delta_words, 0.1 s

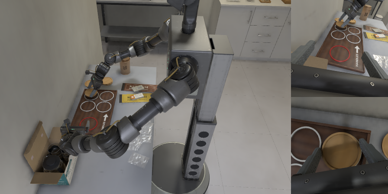R -390 1118 1282, -53 83 -18, -33 0 94, 88. L -369 981 858, -8 33 94, 100 7 6, 110. Base. Camera 1175, 1 67 74, 100 -1 0

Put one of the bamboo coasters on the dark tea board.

R down 16 near 1 close 10 L right 0
